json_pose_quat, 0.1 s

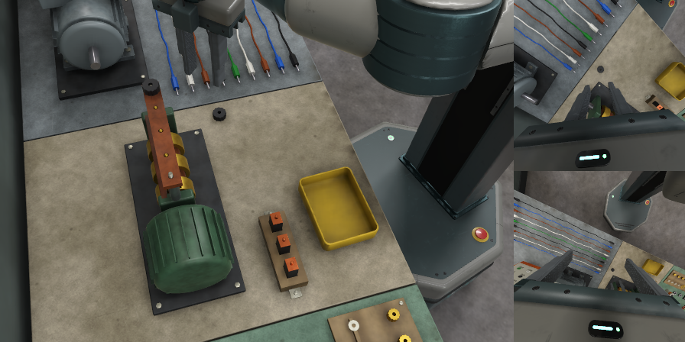R 322 -301 399, 0 0 -100, 0 100 0, 128. L 569 -159 142, 0 0 -100, -52 86 0, 43. Camera 809 380 763, -29 -45 -85, -85 52 2
{"right": {"position": [0.322, -0.301, 0.399], "rotation": [0.001, -0.001, -1.000, -0.001], "gripper": 0.128}, "left": {"position": [0.569, -0.159, 0.142], "rotation": [0.002, -0.267, 0.964, -0.001], "gripper": 0.043}}

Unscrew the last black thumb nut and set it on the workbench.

{"left": {"position": [0.598, -0.152, 0.195], "rotation": [0.001, -0.031, 1.000, -0.001]}}
